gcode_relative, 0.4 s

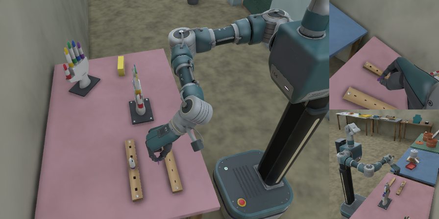R 578 132 138, 9 2 -100, 99 -8 9, 0, tips 15 41 124, 16 54 125, 7 45 62, -11 42 56, -22 42 51. Base. Camera 638 562 856, -14 -65 -74, -97 24 -4

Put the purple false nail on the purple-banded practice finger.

G91 G1 X57.9 Y-44.4 Z8.3 A0.6 B-1.2 C-1.7 S0.0
